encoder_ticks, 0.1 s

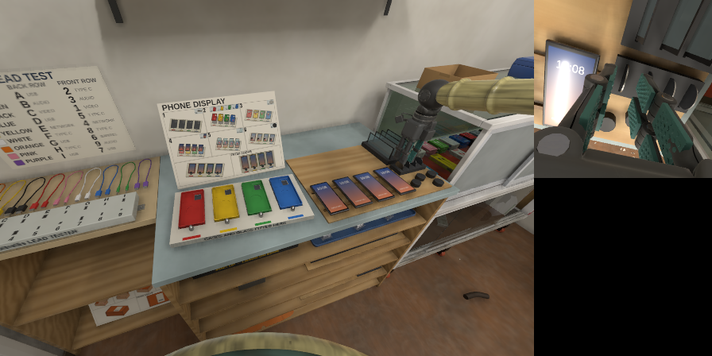R joints 130 50 34 82 -61 -73 -4, 811 -518 928, 0 0 -100, 33 -94 0, 26. Torso joints 534. Base. Camera 135 -1 1391, 76 1 -65, 1 -100 0
3532,2617,2433,2984,1350,1217,2002,26,534,0,0,2048

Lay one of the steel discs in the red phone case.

3524,2615,2432,2980,1351,1223,2001,26,534,0,0,2048
